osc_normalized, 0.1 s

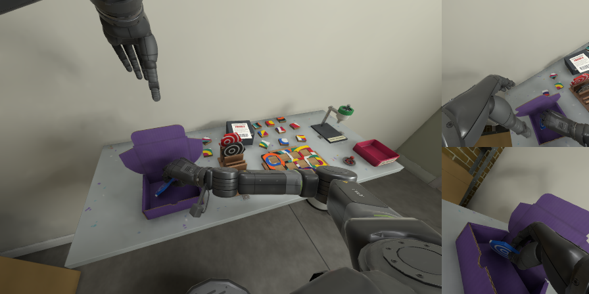R 461 5 70, 41 40 -82, 59 57 57, 5, tips 16 34 124, 21 55 125, 4 55 124, -13 51 121, -28 52 110. L 475 -25 398, 0 0 -100, -100 0 0, 96, tips 15 12 123, 21 -106 124, 4 -106 125, -13 -107 122, -28 -104 102. Base. Camera 91 -32 545, 67 -27 -69, -36 -93 1

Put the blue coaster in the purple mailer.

[-0.020, -0.019, -0.044, -0.067, 0.052, 0.001, 0.83, -0.005, -0.008, -0.006, 0.001, 0.007, -0.001, 0.000, 0.012, -0.003, 0.004, 0.010, 0.001, 0.000, 0.007, 0.000, 0.002, 0.002, -0.001, 0.000, 0.000, 0.000, -1.00, 0.000, 0.000, 0.000, 0.000, 0.000, 0.000, 0.000, 0.000, 0.000, 0.000, 0.000, 0.000, 0.000, 0.000, 0.000, 0.000, 0.000, 0.000]
